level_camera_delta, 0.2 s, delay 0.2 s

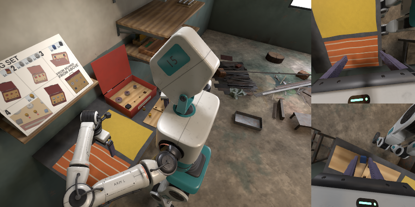R 115 990 888, 15 99 -3, -21 0 -98, 42. L -256 828 434, 0 100 0, 88 0 -47, 128. Base. Camera 1039, 2 74 68, 100 -3 0

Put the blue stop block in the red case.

R501502499500500500460 L500500500 B500500500
